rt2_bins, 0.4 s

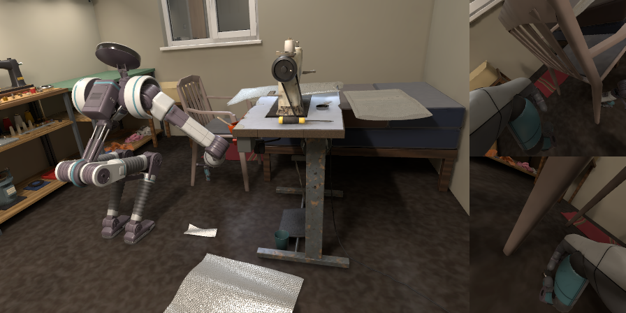R 685 -240 45, -3 6 -100, 87 49 0, 8, tips 25 38 133, 26 76 136, 9 56 79. L 630 51 603, -9 2 -100, -96 25 9, 14, tips 24 -34 133, 26 -82 135, 8 -55 93. Base. Camera -1238 -1278 1132, 85 35 -39, 35 -93 -8

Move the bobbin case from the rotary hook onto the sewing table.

0 84 105 148 129 129 128 255 128 128 128 128 128 128 128 128 128 128 128 128 128 128 128 225 128 128 128 128 128 128 128 128 128 128 128 128
